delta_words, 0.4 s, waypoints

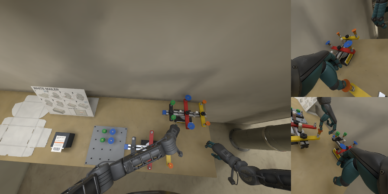R 427 782 -42, 0 100 1, -42 -1 91, 38, tips 15 20 124, 24 73 126, 6 74 125, -10 40 66. L 191 798 69, -1 100 0, -58 -1 -81, 43, tips 15 -18 124, 24 -76 125, 6 -76 126, -10 -40 66. Base. Camera 1836, 0 92 40, 100 0 0

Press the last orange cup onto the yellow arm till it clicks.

R right 0 close 1t500500500i500501500m500500500r500500500 L left 4 down 13 near 2 tipaway 0 open 1t500500500i500500500m500500500r500500500 B500500500
